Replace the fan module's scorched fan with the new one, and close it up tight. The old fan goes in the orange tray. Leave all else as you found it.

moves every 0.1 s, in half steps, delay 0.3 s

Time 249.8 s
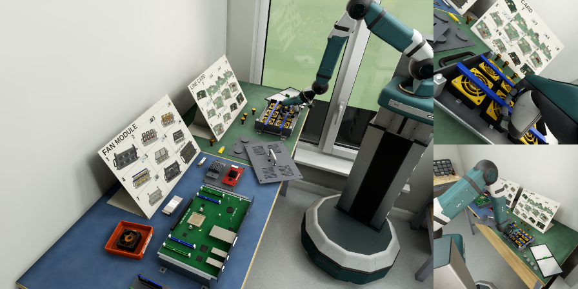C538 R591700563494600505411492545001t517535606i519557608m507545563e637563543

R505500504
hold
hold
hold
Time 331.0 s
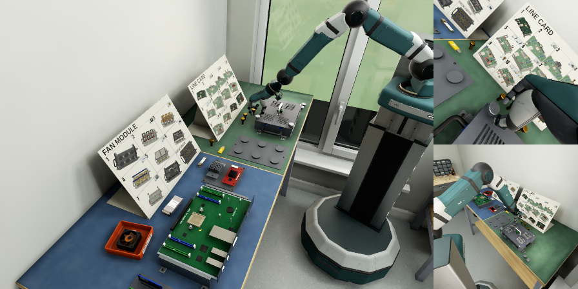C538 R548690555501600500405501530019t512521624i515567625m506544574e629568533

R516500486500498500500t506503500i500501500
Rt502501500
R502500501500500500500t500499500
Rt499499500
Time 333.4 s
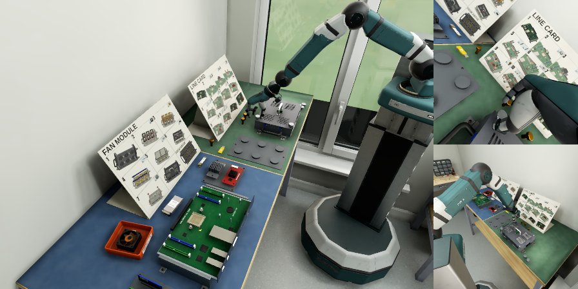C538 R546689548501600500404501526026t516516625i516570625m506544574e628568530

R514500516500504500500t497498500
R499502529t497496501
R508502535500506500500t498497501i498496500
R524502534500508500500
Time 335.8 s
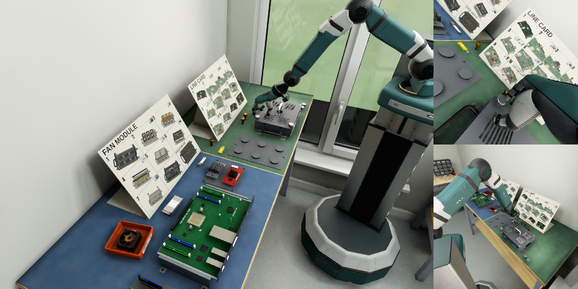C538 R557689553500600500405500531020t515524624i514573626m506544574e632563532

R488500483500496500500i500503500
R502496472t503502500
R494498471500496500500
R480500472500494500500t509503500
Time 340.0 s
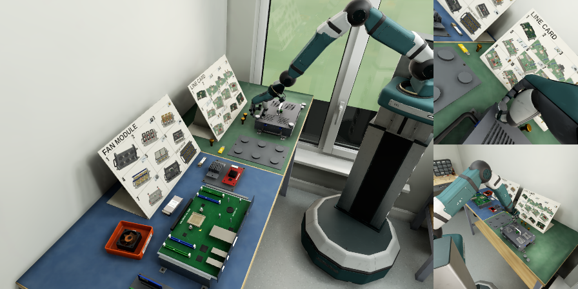C538 R552689550501600500404500528013t515530625i516571624m506544566e630565531

Rt494510499i506492499
Rt504512499i499490498m500500502
Rt511514499i494487497
Rt513510500i493490498
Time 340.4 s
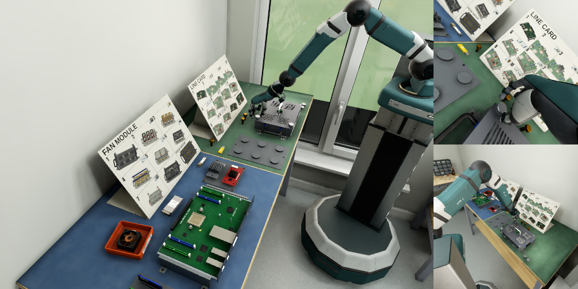C538 R552689550500600500404500528006t500535624i531568624m506544568e630565531

Rt512509499
Rt512509498
Rt513510497i495493497
Rt515510497i495493497m500500501
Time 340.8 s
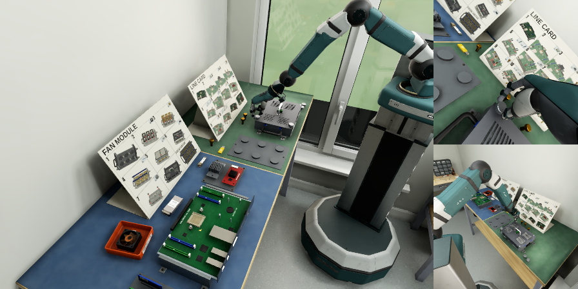C538 R552689550500600500404500528000t502539625i528561624m506544570e630565531

Rt516511496i494493496
Rt516511496i494493497
Rt517512496i494492497
hold
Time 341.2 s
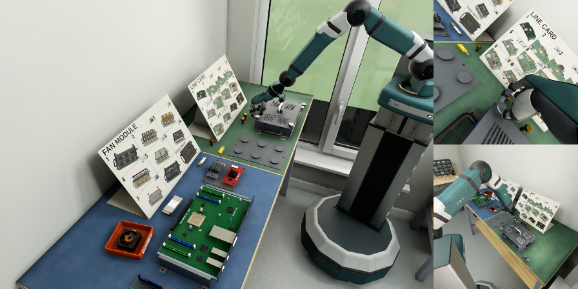C538 R552689551500600500404500528000t503538624i524562624m506544570e630565531

Rt514497502i496505501
Rt512494501i497508501
Rt512492502i498510501
Rt508496500i501507500
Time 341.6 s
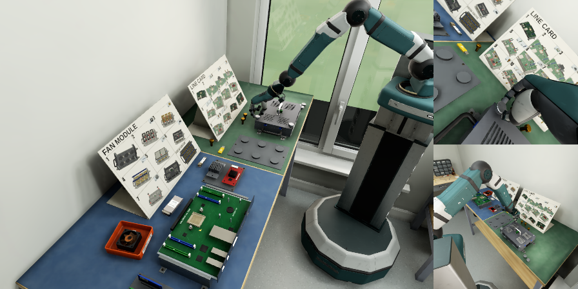C538 R552689551500600500404500528001t505538623i517564623m506544571e630566531

Rt496501500i507502500
Rt487505500i513497500
Rt485508500i515493500
Rt490510499i510492500
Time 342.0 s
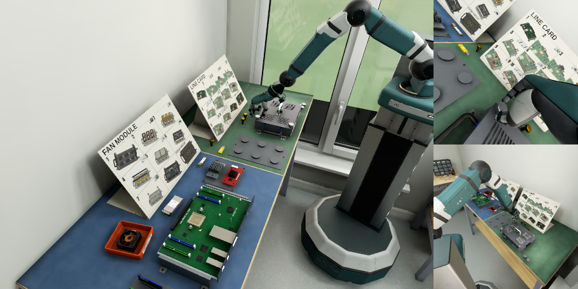C538 R552689550500600500404500528015t515529625i516573624m506544571e630565531

Rt500511499i502491499
Rt508514498i495488497
Rt512515498i493487496
Rt513510499i495493498
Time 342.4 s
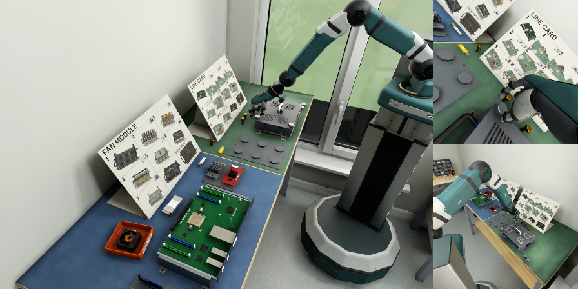C538 R552689550500600500404500528004t499536625i531566624m506544571e630565531

hold
Rt513510498i495493498
Rt514510497i495493497
Rt515511496i494493497
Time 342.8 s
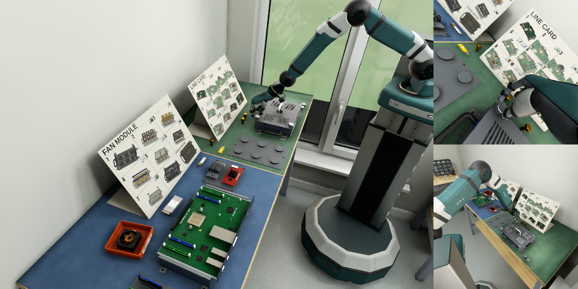C538 R552689550500600500404500528000t502538625i527562624m506544571e630565531

Rt516511496i494492497
Rt516512496i494492497
Rt517512496i495492497
Rt517513496
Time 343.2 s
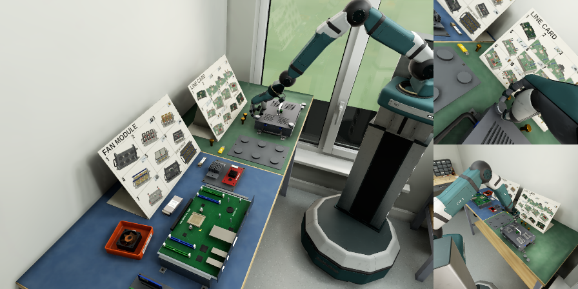C538 R552689551500600500404500528001t503537624i522563624m506544571e630565531

Rt513509497i499494498
Rt512501500i499502500
Rt512493501i498510501
hold
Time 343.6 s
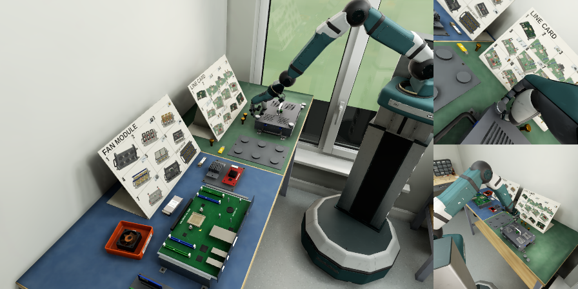C538 R552690551500600500404500528002t505537623i516564623m506544571e630566531

Rt510496501
Rt503500500i500503500
Ri501501500
Rt500501500i500499500
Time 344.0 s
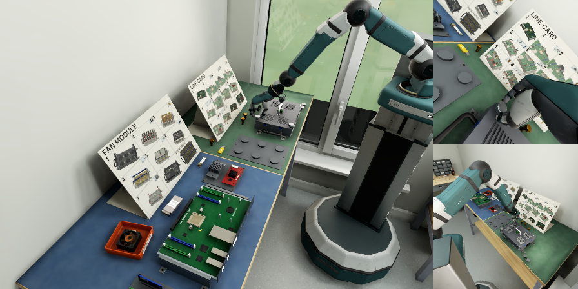C538 R552689550500600500404500528014t516529624i515573624m506544571e630565531

R501500503t500498500i500497501m500500501
Rt499496500i500495501m500499503
Rt499496500i500496501m500500502
R499492497t499494500i500501501m500500502
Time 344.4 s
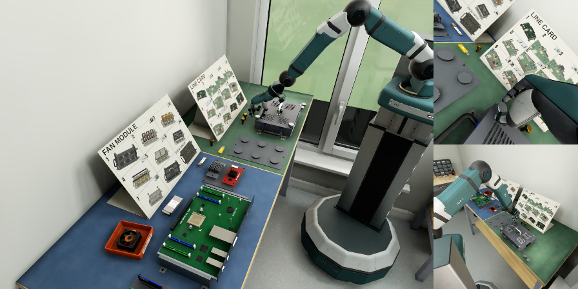C538 R552689550500600500404500528015t516528625i515573624m506544571e630565531

R499472497i500502500m500500502
R505454503
R522442515502502501500m500500501
R541444529503504499500
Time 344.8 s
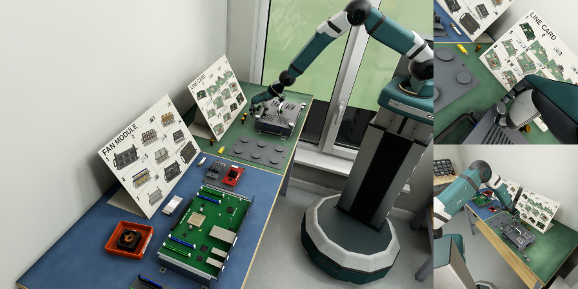C538 R551686550500600500404500528020t515522625i515572626m506544574e631563530

R562468546505504498500
R577492557505506498500
R582500560505508498500
R586502562506508496500
